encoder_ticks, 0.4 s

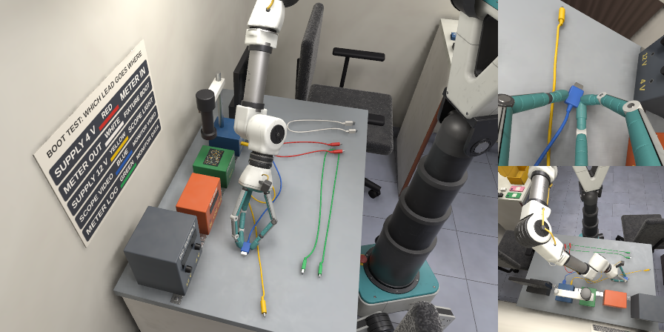R joints 86 20 -144 85 -53 -6 -123, 553 66 811, 31 56 -77, 88 -48 0, 10, tips 0 -27 198, 6 2 200, -1 1 198. Torso joints 470. Base. Camera 624 592 1635, -12 -69 -71, -99 16 0
3024,2280,414,3013,1443,1977,652,10,0,-27,198,6,2,200,-1,1,198,470,0,0,2048

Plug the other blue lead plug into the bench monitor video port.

3037,2278,403,3026,1449,1971,656,32,0,-7,192,-27,-15,183,26,-15,183,470,0,0,2048
